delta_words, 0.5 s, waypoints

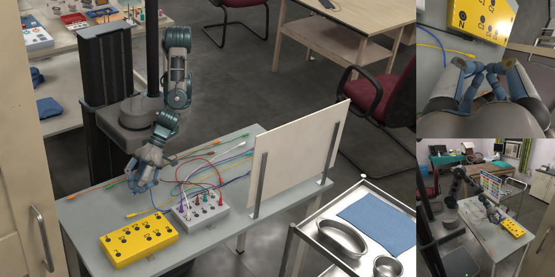R -193 1173 1276, -39 73 -57, -88 -48 -1, 13, tips 0 -18 156, 14 0 155, 0 14 155, -18 0 156. Base. Camera 1289, 3 60 80, 100 -5 0

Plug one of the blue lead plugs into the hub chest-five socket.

R right 69 up 15 near 3 tipnear 4 ccw 30 close 3t500503499i500500500m500500500r504500498 B500500500
